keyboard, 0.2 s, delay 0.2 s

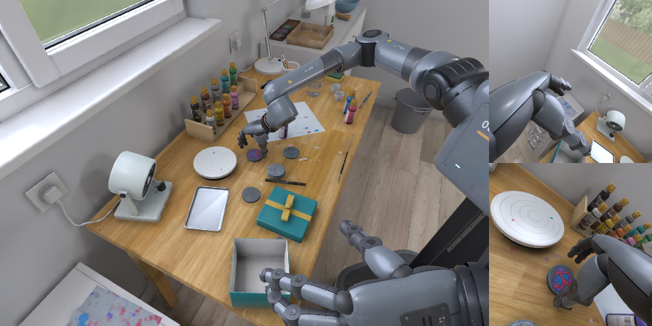R 7 693 747, 2 100 0, -77 1 64, 76, tips 17 0 123, 28 93 124, 6 93 125, -13 40 67. L 69 317 156, -49 47 73, 82 -3 57, 96, tips 17 13 122, 29 -106 124, 6 -107 125, -18 -107 121. Camera 727, -3 71 70, 100 4 0

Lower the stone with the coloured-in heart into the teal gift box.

R> d1 f5 s1
